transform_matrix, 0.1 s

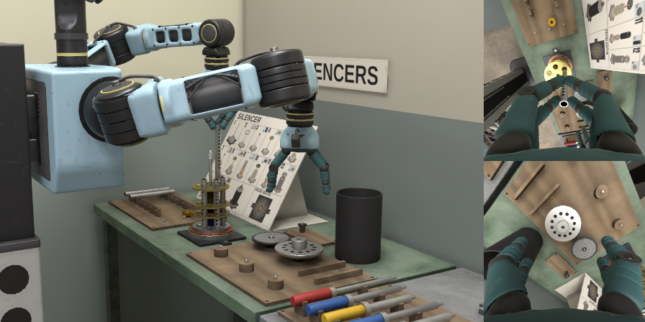R 498 -155 168, 0 0 -100, -76 65 0, 107, tips 19 -61 131, 19 62 131, -19 61 131, -19 -61 131. L 450 134 278, 1 5 -100, 96 -26 0, 0, tips 19 7 130, 19 -6 130, -19 -13 131, -19 13 131. Base. Camera -359 -1374 502, 50 85 -18, 86 -51 0
right matrix: -0.646 -0.763 -0.002 0.498 -0.763 0.646 0.004 -0.155 -0.001 0.004 -1.000 0.168; gripper: 0.107; thumb: 0.019 -0.061 0.131; index: 0.019 0.062 0.131; middle: -0.019 0.061 0.131; ring: -0.019 -0.061 0.131
left matrix: 0.263 0.965 0.011 0.450 0.963 -0.263 0.051 0.134 0.052 -0.002 -0.999 0.278; gripper: 0.000; thumb: 0.019 0.007 0.130; index: 0.019 -0.006 0.130; middle: -0.019 -0.013 0.131; ring: -0.019 0.013 0.131
base: 0.000 0.000 0.000

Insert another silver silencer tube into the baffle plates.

right matrix: -0.646 -0.763 -0.002 0.498 -0.763 0.646 0.003 -0.155 -0.001 0.004 -1.000 0.168; gripper: 0.106; middle: -0.019 0.062 0.131
left matrix: 0.262 0.965 0.012 0.450 0.964 -0.263 0.050 0.139 0.051 -0.002 -0.999 0.266; thumb: 0.019 0.005 0.130; index: 0.019 -0.002 0.128; middle: -0.019 -0.009 0.129; ring: -0.019 0.008 0.129
